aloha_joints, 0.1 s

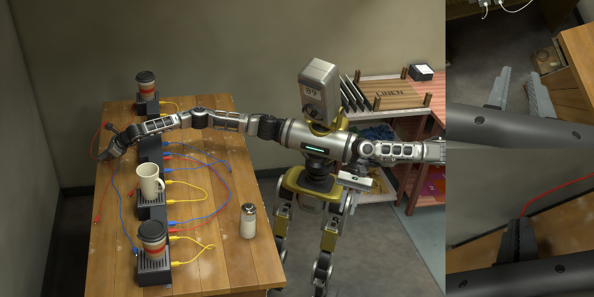R joints 104 80 -100 46 -123 54 45, 400 -840 1124, 27 -72 -64, -94 -35 0, 3. L joints 144 48 -110 112 -83 79 62, 464 195 1286, 62 1 -78, 1 -100 0, 24. Torso joints 474. Base. Camera 1650 272 2411, -72 -32 -61, -40 92 0
[2.516, 0.842, -1.919, 1.951, -1.455, 1.379, 1.075, 0.22, 1.807, 1.403, -1.754, 0.807, -2.149, 0.945, 0.789, 0.03, 0.474, 0.000, 0.000, 0.000]

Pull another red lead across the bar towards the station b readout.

[2.516, 0.842, -1.919, 1.951, -1.455, 1.379, 1.076, 0.22, 1.869, 1.391, -1.706, 0.783, -2.160, 1.000, 0.749, 0.05, 0.474, 0.000, 0.000, 0.000]
